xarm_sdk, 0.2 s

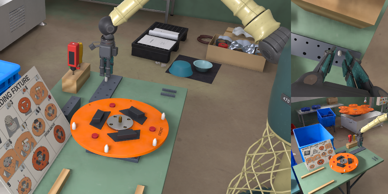R 653 -689 67, 0 1 -100, -64 -76 -1, 29. Base. Camera 1308 813 911, -44 -74 -51, -88 46 9
arm.set_servo_cartesian([653.1, -689.0, 67.5, -179.6, 0.1, -40.1])
arm.set_gripper_position(217)
base.move(0.0, 0.0, 0.0)

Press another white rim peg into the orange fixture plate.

arm.set_servo_cartesian([652.5, -689.0, 59.7, -179.7, 0.0, -40.2])
base.move(0.1, 0.0, 0.0)
